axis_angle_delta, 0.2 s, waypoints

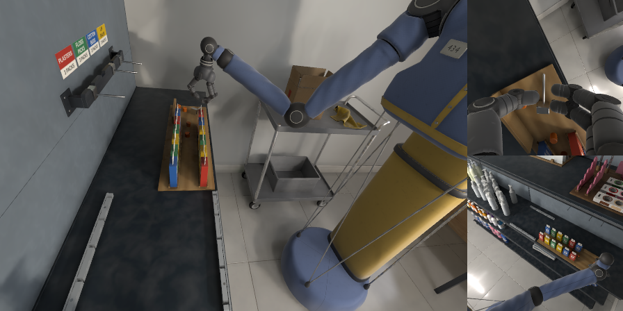R 797 -614 67, 9 -2 -100, -79 61 -8, 18, tips 0 -21 159, 15 19 161, -15 19 160. Base. Camera 974 444 583, -29 -73 -63, -96 25 14

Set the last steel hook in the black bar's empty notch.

position: 1.0 -0.3 -2.0; rotation: 0.57 -0.19 -0.80 0.3; gripper: 1.9; thumb: 0.0 0.0 0.0; index: 0.0 0.0 0.0; middle: 0.0 0.0 0.0
base: 0.0 0.0 0.0
